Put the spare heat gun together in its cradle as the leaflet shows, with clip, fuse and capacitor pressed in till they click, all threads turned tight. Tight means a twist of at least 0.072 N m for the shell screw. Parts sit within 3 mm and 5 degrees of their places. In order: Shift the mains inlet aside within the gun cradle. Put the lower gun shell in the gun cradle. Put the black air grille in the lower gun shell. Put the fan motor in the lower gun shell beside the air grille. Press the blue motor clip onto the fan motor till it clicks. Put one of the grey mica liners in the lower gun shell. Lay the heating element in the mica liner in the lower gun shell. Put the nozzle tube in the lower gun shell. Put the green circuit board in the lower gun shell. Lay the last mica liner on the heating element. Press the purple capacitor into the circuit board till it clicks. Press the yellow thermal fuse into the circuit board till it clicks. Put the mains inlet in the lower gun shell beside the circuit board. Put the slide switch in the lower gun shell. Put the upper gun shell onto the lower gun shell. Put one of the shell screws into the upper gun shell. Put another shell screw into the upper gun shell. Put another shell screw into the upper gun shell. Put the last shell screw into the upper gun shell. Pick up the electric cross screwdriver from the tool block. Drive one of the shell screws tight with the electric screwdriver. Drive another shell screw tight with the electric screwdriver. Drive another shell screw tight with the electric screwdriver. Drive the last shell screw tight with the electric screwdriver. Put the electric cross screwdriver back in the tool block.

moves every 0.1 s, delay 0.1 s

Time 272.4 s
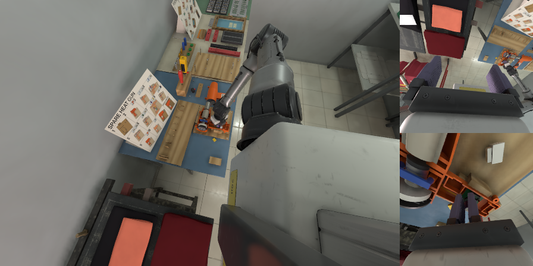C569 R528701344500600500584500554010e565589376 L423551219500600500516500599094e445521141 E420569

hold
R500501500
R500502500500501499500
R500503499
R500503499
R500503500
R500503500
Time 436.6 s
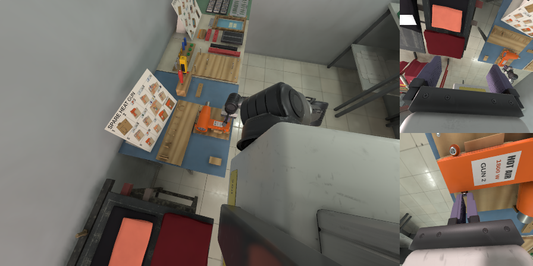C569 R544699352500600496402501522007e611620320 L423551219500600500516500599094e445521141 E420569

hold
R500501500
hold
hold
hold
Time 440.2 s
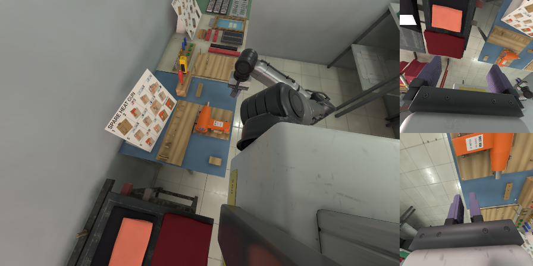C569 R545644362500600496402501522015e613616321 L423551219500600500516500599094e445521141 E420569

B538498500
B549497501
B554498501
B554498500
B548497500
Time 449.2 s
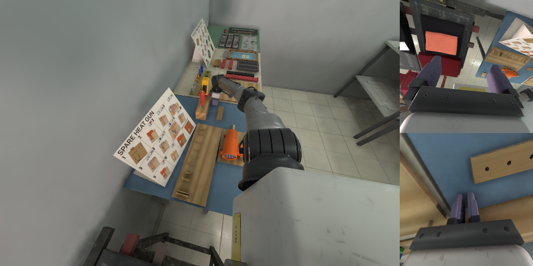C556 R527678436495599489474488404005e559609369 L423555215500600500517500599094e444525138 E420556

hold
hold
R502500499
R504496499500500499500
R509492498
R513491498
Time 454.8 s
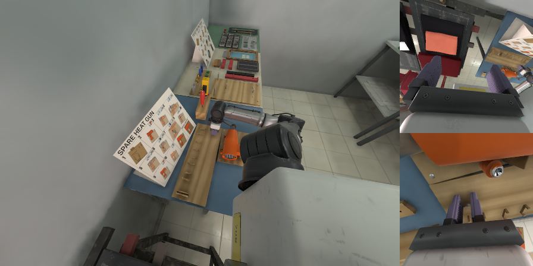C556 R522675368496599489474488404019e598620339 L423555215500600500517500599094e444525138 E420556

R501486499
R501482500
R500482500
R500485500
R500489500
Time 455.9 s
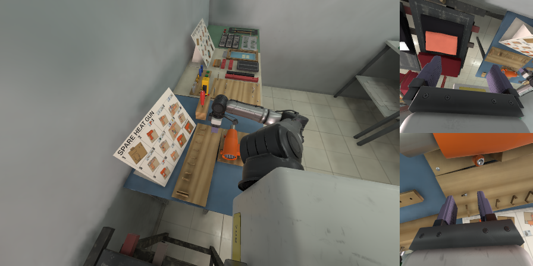C556 R523664368496599489474488404044e599617341 L423555215500600500517500599094e444525138 E420556

R498500502507514499500
R497501502511520499500
R497501503513524499500
R497501503514527500500
R497500504515527502500
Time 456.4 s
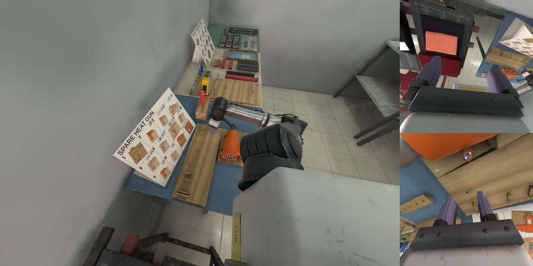C556 R521664369496600505448502414044e599621337 L423555215500600500517500599094e444525138 E420556

R497500503515527504500
R497500503515526505500
R497500503515526507500
R497499503516525508500
R497499503515524509500
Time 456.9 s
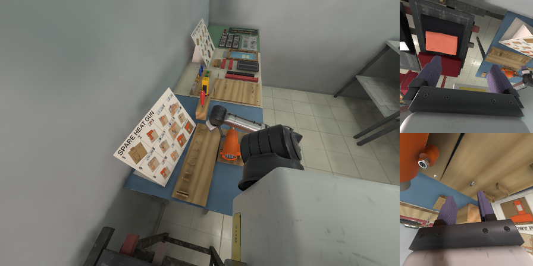C556 R520664371498594534413515454044e596632327 L423555215500600500517500599094e444525138 E420556

R498500503515523510500
R498500502513519510500
R498499502511515509500
R499499502508511506500
R499500501505507504500
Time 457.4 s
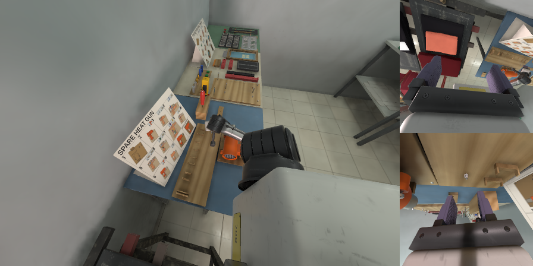C556 R519664373500582557400505494044e591643314 L423555215500600500517500599094e444525138 E420556

R499500501503504503500
hold
R500500500501501500500
hold
hold
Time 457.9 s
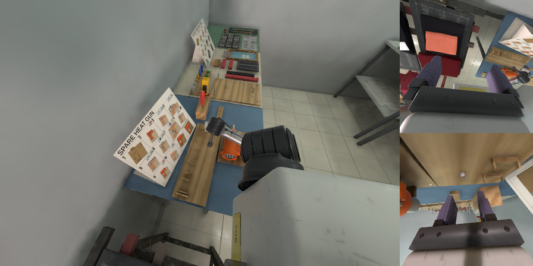C556 R518664373501579561400500502044e590646311 L423555215500600500517500599094e444525138 E420556

hold
Re503496504
Re511487516
Re517476528
Re517471533
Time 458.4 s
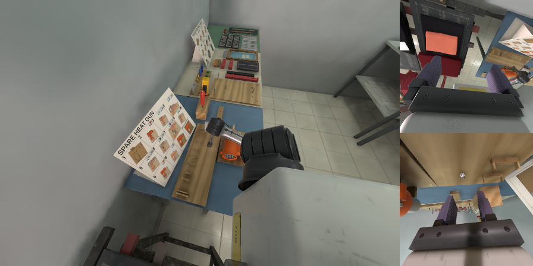C556 R518664373501579561400500502044e592643314 L423555215500600500517500599094e445525138 E420556

Re515468535
R500500500e512467535
Re508466535
Re505465535
Re501464534
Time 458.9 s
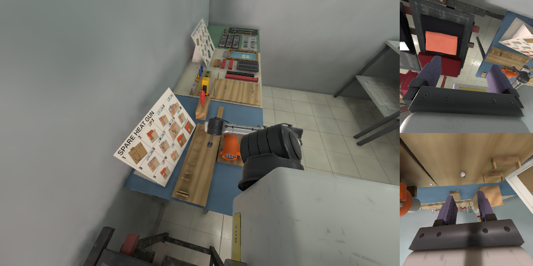C556 R518664373502579562400500502044e598626333 L423555215500600500517500599094e444525138 E420556

Re499465532
Re497476522
hold
hold
hold
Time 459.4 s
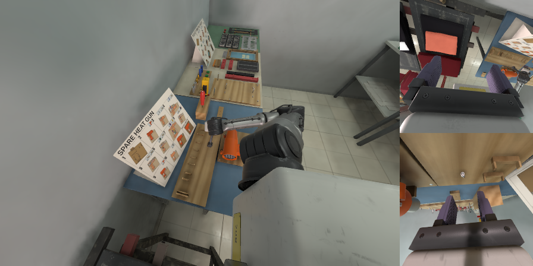C556 R518664373502579562400500502044e598612346 L423555215500600500517500599094e444525138 E420556

hold
R500507500500499500475e502508493
R499515499500498501500e502516486
R499517498500498501500e501515487
R499514499
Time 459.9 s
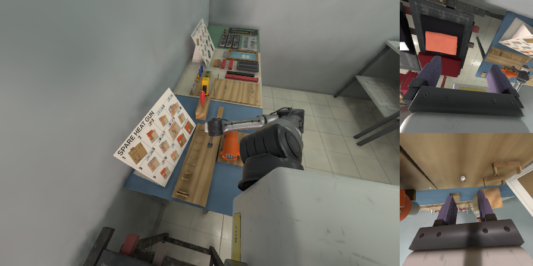C556 R518667373500579561400500501044e598615343 L423555215500600500517500599094e444525138 E420556

R500511501
R500510500
R500508499
R500505500
R500502501
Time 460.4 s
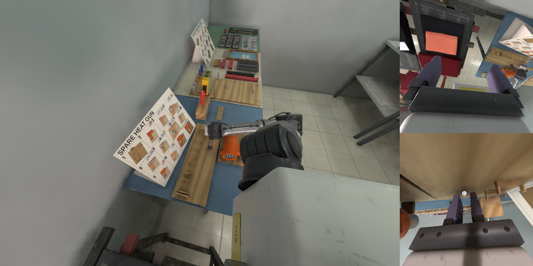C556 R518673373499579561400500500019e598619341 L423555215500600500517500599094e444525138 E420556

hold
hold
R500500499500500500488
hold
R500500500
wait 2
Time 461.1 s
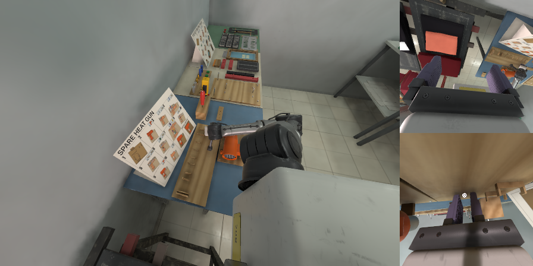C556 R518674373499579561400500500019e598619340 L423555215500600500517500599094e444525138 E420556

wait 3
R500500500500500500497
hold
hold
R500488500
R501476498498499498500e502487509
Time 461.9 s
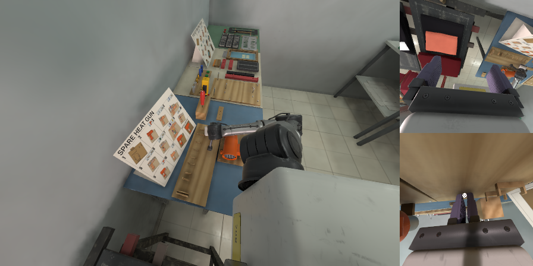C556 R518673373499579561400500500008e598619340 L423555215500600500517500599094e444525138 E420556

R503477490492494490500e499488511
R504484481486489482500e494494511
R504491474482486479500e489491517
R505495472480484478500e486486523
R507497473479483479500e484484524
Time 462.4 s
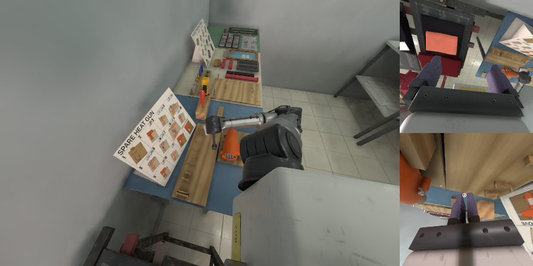C556 R520664364512589544405523480008e596614346 L423555215500600500517500599094e445525138 E420556

R507498472478483480500e483483524
R506497471476483481500e480481525
R506496472475483483500e480484521
R506496473474483484500
R506496471473483485500
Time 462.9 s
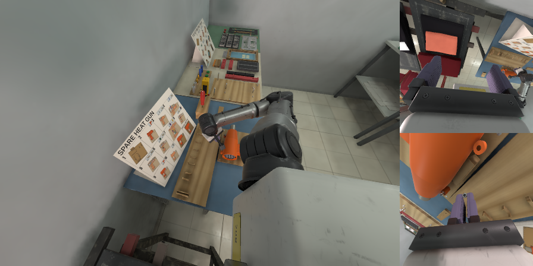C556 R524662349535593512429535439008e587605359 L423555215500600500517500599094e445525138 E420556

R505496471472484487500
R506495473472485489500e481489514
R506495476474486491500e481485515
R505497480478489493500e479482516
R502503485484493495500e481488512
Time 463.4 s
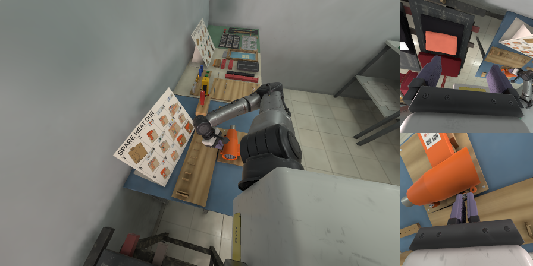C556 R527660334555581482457509410008e577600366 L423555215500600500517500599094e444525138 E420556

R501507492491496497500e488496506
R501508496496498499500e494499503
R501506498e498501501
R500503500
hold
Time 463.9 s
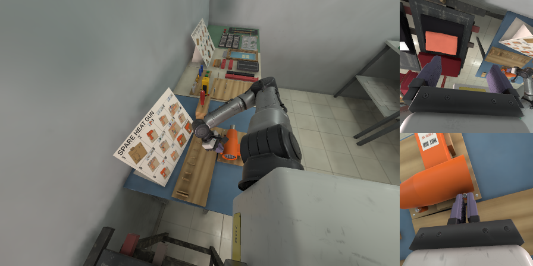C556 R527663331560577476463500407008e570597370 L423555215500600500517500599094e444525138 E420556

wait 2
R500501500
R499502501
R498503501499501500500
R499505500
R500504500500500500500
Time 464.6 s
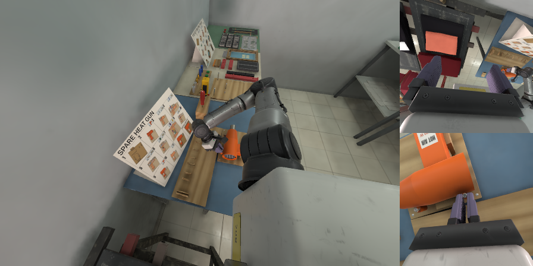C556 R527664331559577475462500408008e570597370 L423555215500600500517500599094e444525138 E420556

R500502500
hold
R500500500
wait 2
R500501500
R500502500500500500509
hold
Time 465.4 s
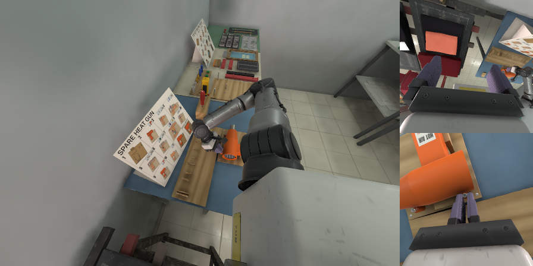C556 R527665331559577475462500408008e570598370 L423555215500600500517500599094e444525138 E420556

hold
hold
hold
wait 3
R500490500
R500479500
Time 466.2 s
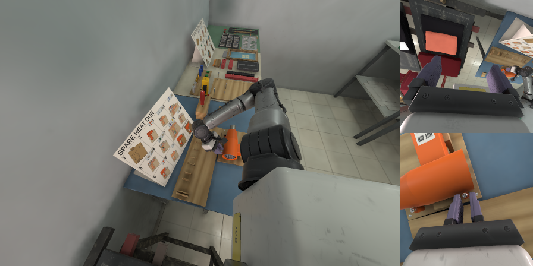C556 R527665331559577475462500408017e570598370 L423555215500600500517500599094e444525138 E420556

R499468502
R497462504
R497463505
R498469505
R498478503
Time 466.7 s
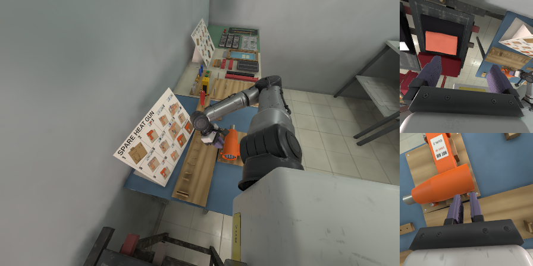C556 R526649333559577475462500408017e574594369 L423555215500600500517500599094e444525138 E420556

R498485502
R499491502
R500495501
R500498500
hold
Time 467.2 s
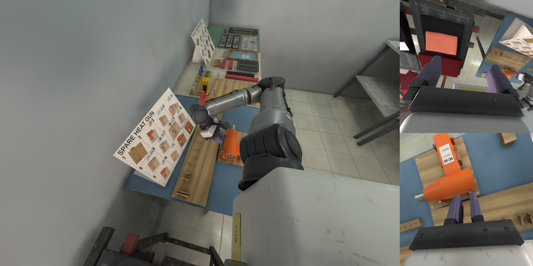C556 R525641334559577475462500408017e575594369 L423555215500600500517500599094e444525138 E420556

hold
R500498500 L500498500
R500493500e500493500 L500493500e500493500
R500486500e500485500 L500486500e500485500
R500480500e500480500 L500480500e500480500
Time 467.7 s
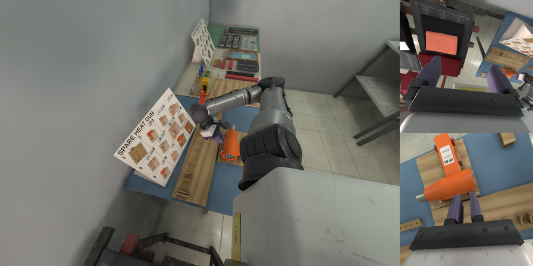C556 R525640334559577475462500408017e575594369 L423555215500600500517500599094e444525138 E420556

R500475500e500480500 L500475500e501478501
R500476500e500481500 L500476500e500479501
R500478500e500481500 L500478500e500480501
R500481500e500481500 L500482500e500481500
R500482500e500481500 L500482500e500481500
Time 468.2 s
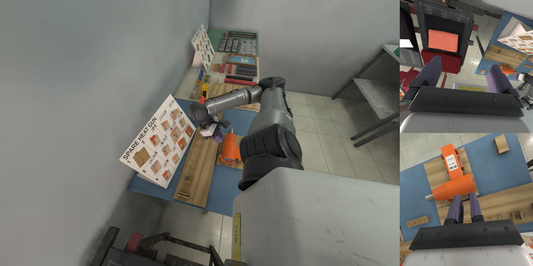C556 R525638334559577475462500408017e575594369 L423553215500600500517500599094e445524138 E420556

R500482500e499480500 L500482500e499481500
R500480500e500479500 L500479500e500480500
R500480500e500480500 L500480500e500480500
R500480500e500481500 L500480500e500480500
R500482500e500480500 L500483500e499481500
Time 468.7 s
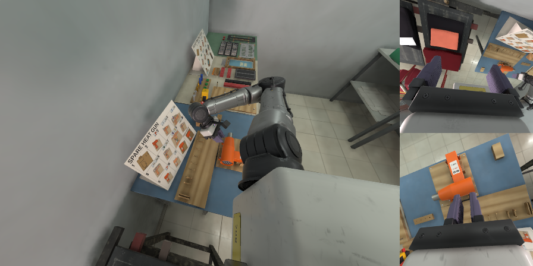C556 R525639334559577475462500408017e575594369 L423553215500600500517500599094e445524138 E420556

R500487500e499479501 L500487500e499482499
R500494500 L500494500
hold
hold
hold
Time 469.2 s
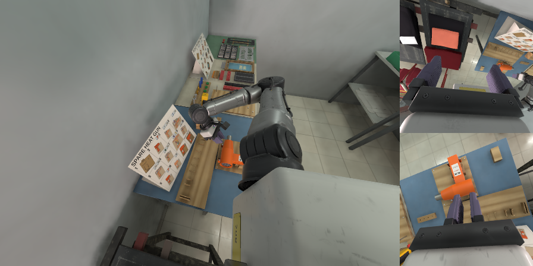C556 R525641334559577475462500408017e575594369 L423555215500600500517500599094e445525138 E420556

hold
hold
B500500498
B500500493
B500500487
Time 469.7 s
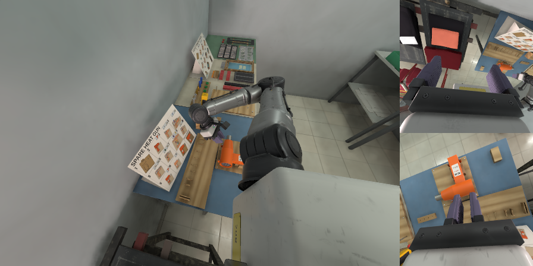C556 R525640334559577475462500408017e575594369 L423555215500600500517500599094e445525138 E420556

B499500482
B499500478
B499500472
B499500467
B499500462
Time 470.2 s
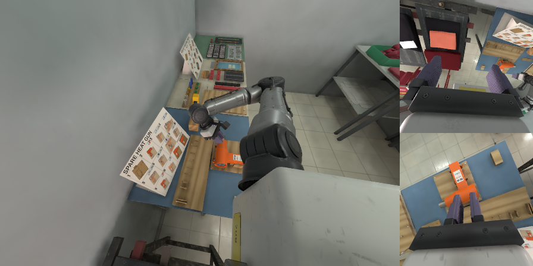C556 R525640334559577475462500408017e573594369 L423555215500600500517500599094e446525137 E420556

B499500458
B499500453
B498500448
B498500444
B498499440
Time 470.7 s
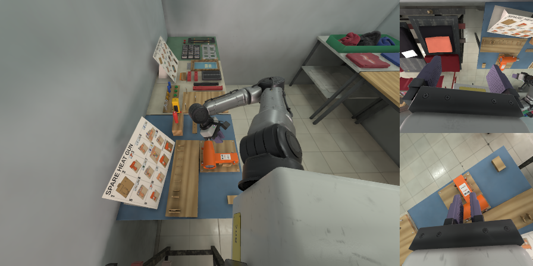C556 R525640334559577475462500408017e572594369 L423555215500600500517500599094e446525136 E420556

B498499436
B497500433
B497499430
B497498427
B497499424
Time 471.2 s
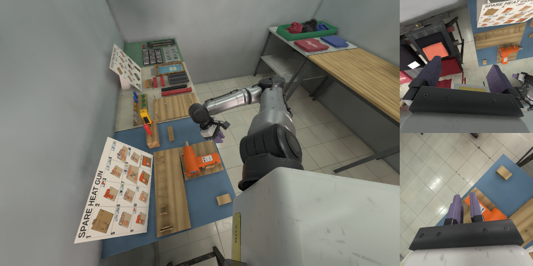C556 R525640334559577475462499408017e571594369 L423555215500600500517500599094e447524135 E420556

B497499422
B497498419
B497497419
B497497417
B496497415
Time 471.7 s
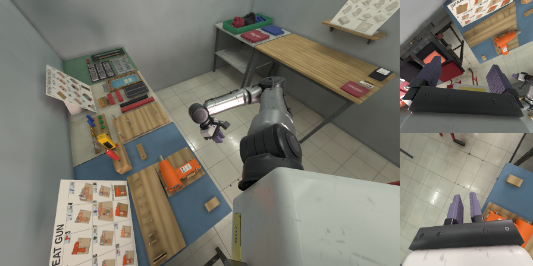C556 R525640334559577475462500408017e571594369 L423555215500600500517500599094e447524135 E420556

B497497415
B497497414
B497497414
B498496414
B498496416
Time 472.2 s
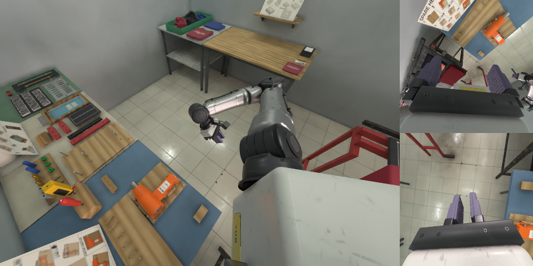C556 R525640334559577475462499408017e570594369 L423555215500600500517500599094e447524135 E420556

B498496416
B499496417
B499496419
B499496421
B499497422
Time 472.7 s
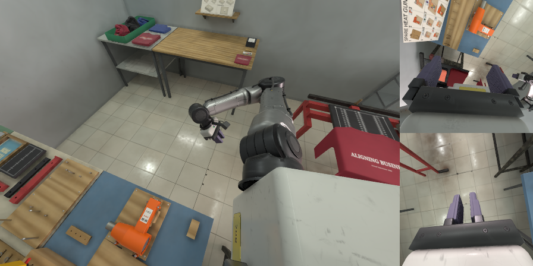C556 R525640334559577475462499408017e571594369 L423555215500600500517500599094e447524135 E420556

B499497426
B500497428
B500497431
B500497435
B501498439
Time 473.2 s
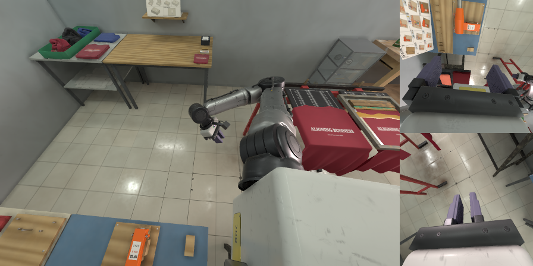C556 R525640334559577475462500408017e572594369 L423555215500600500517500599094e447524135 E420556

B500498442
B500498446
B501498451
B500499455
B500499459
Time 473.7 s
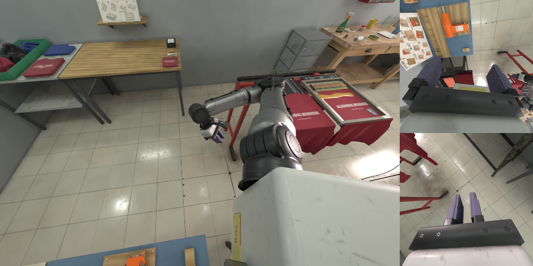C556 R525640334559577475462499408017e573594369 L423555215500600500517500599094e446525136 E420556

B501499464
B501499470
B500499475
B500499480
B500500485
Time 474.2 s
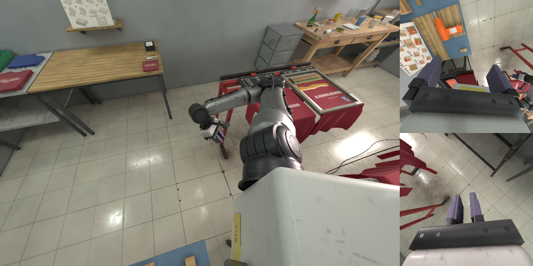C556 R525640334559577475462500408017e574594369 L423555215500600500517500599094e445524137 E420556

B500500490
hold
hold
hold
hold
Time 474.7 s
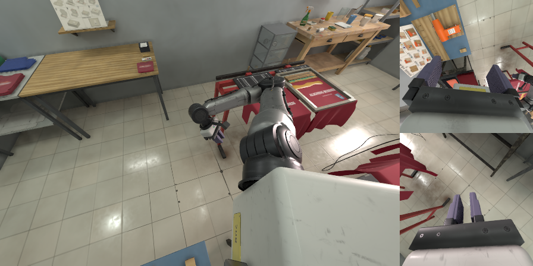C556 R525640334559577475462500408017e575594369 L423555215500600500517500599094e445524138 E420556

hold
E503500
E515501
E535501
E560502
E586503
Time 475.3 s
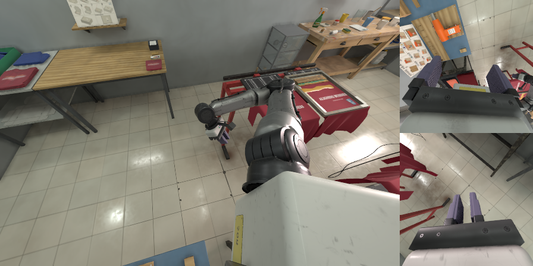C556 R534640331557577470454500411017e587594362 L422555222500600500525500597094e437524143 E425556

E610504
E632504
E649505
E663506
E672506
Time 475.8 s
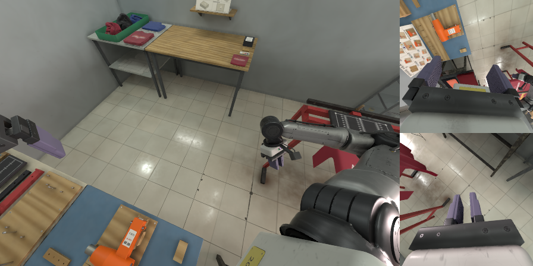C557 R587640291527577442409500458017e648593282 L432554272500600500579500561094e396524201 E463557

E677506
E677506
E672506
E663505
E649505
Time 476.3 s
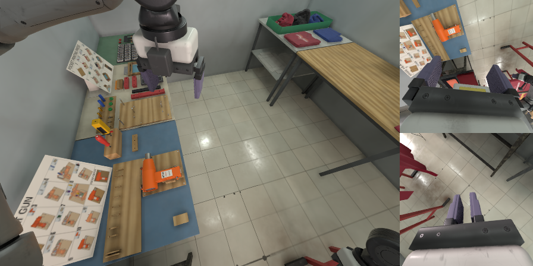C559 R598639196468577444413500549017e627593142 L493554312500600500596500471094e414523300 E517559

E631504
E609504
E585503
E559502
hold
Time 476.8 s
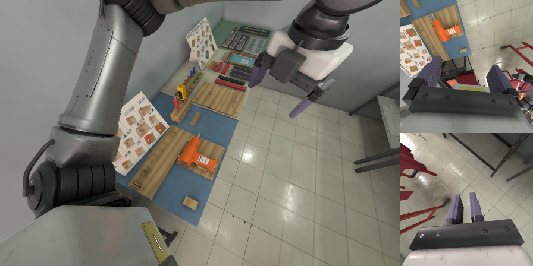C561 R557639145441577474460500592017e547593085 L542553301500600500559500420094e471523339 E554560

hold
hold
hold
hold
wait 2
R500503514507497502540 L496508510500502500474
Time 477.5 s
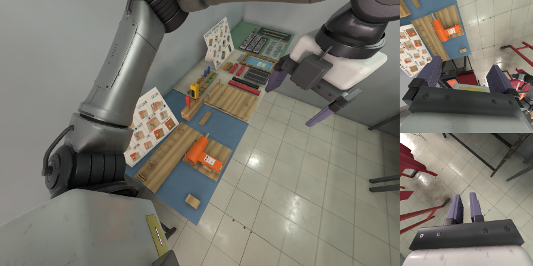C561 R550639141439577479467500594017e535593082 L547553297500600500553500415094e480523341 E559561

R501506528515494504540 L491516521500505500500
R501508540522491505540 L487522531500507500500
R501509546525489505540 L485526534500508500500
R501507540521491504540 L487522529500507500500
R502504527515495502539 L491515520500505500500
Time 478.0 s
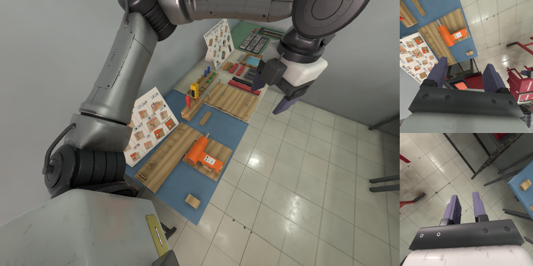C561 R549643159435576495455467583031e549588086 L541564311500600500544500410068e472531348 E559561

R501504519512496501500 L493511514500503500500
R500504519511496502500 L494511514501503500500e489505505
R501504521510496502500 L494510515501503500500
R500504522511495501500 L493511516500504500500
R501507533517492500500 L489519525500506500500
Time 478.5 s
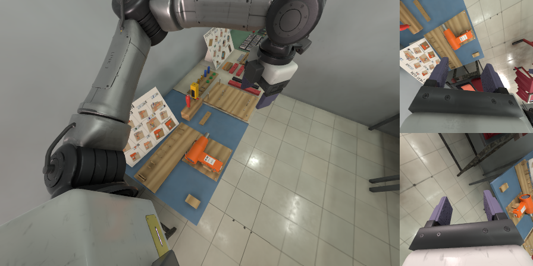C561 R550645170432573505450449570066e555593091 L537570319500600500537500407068e465536353 E559561

R501510546524489500500 L485527535500508500500
R501511555526488499500 L482530541500509501500
R502510554525488497500 L482530541500509501500
R502510552524487495500 L483531540500509500500e471518507
R502511552523486494500 L482531540501510500500
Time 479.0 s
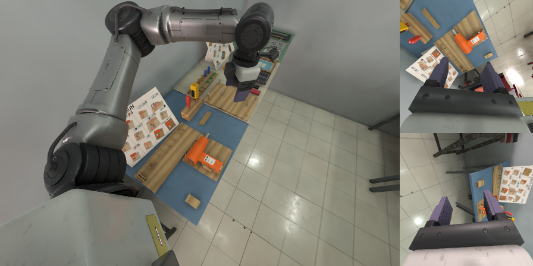C561 R551650196431569522437428530066e554623107 L528585339500600500522500402068e452548358 E559561

R502512553521487492500 L482530540501510500500
R503512553520487490500 L482530541500509500500
R502511552518486488500 L482530541500509500500
R503512551517485487500 L483530540500509500500
R503512551515484486500 L483531540501509500500
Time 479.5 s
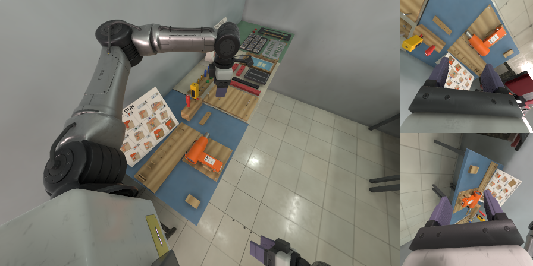C561 R551656225436571530424437484066e556640133 L518602361499600500504500400068e438558360 E559561

R503512550513484485500e507511549 L483531540501509500500e485509500
R504512550511484483500e507507549 L482530540500510500500
R504513551509483482500 L482530540500510500500
R504513550507482482500 L483530540501509500500
R504513549505481482500 L483530540501509500500
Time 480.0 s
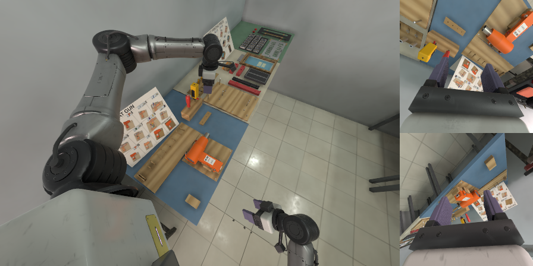C561 R553663253449582527421468447066e561645160 L508619383499600500486500401068e431564360 E559561

R505513549503481481500 L483530540501509500500
R505512548502481481500 L483530540500509499500
R505511543501482483500 L483530541500510499500
R504509536500485486500 L483531541501510500500e513508502
R503507526500489490500 L484531539501509500500
